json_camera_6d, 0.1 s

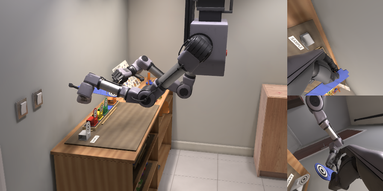R -171 -55 1992, -66 74 -10, -18 -29 -94, 13, tips 15 27 109, 23 67 110, 5 44 74, -11 40 66, -27 37 59. L -349 -30 1936, -5 -48 88, 27 -85 -45, 0, tips 14 -43 124, 21 -54 125, 5 -53 125, -12 -43 56, -28 -40 51. Base. Camera 853, 0 -95 -31
{"right": {"position": [-0.171, -0.055, 1.992], "rotation": [0.726, 0.605, -0.327, -0.181, -0.290, -0.940], "gripper": 0.013, "thumb": [0.015, 0.027, 0.109], "index": [0.023, 0.067, 0.110], "middle": [0.005, 0.044, 0.074], "ring": [-0.011, 0.040, 0.066], "little": [-0.027, 0.037, 0.059]}, "left": {"position": [-0.349, -0.030, 1.936], "rotation": [-0.960, -0.218, -0.175, 0.275, -0.851, -0.448], "gripper": 0.000, "thumb": [0.014, -0.043, 0.124], "index": [0.021, -0.054, 0.125], "middle": [0.005, -0.053, 0.125], "ring": [-0.012, -0.043, 0.056], "little": [-0.028, -0.040, 0.051]}, "base": [0.000, 0.000, 0.000]}

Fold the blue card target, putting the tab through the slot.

{"right": {"position": [-0.158, -0.067, 1.983], "rotation": [0.662, 0.635, -0.397, -0.136, -0.420, -0.897], "gripper": 0.016, "thumb": [0.015, 0.021, 0.109], "index": [0.023, 0.065, 0.110], "middle": [0.005, 0.044, 0.075], "ring": [-0.011, 0.040, 0.066], "little": [-0.027, 0.037, 0.059]}, "left": {"position": [-0.346, -0.020, 1.922], "rotation": [-0.973, -0.096, -0.212, 0.202, -0.798, -0.567], "gripper": 0.001, "thumb": [0.020, -0.074, 0.107], "index": [0.020, -0.037, 0.117], "middle": [0.005, -0.038, 0.116], "ring": [-0.012, -0.043, 0.056], "little": [-0.027, -0.040, 0.051]}, "base": [0.000, 0.000, 0.000]}
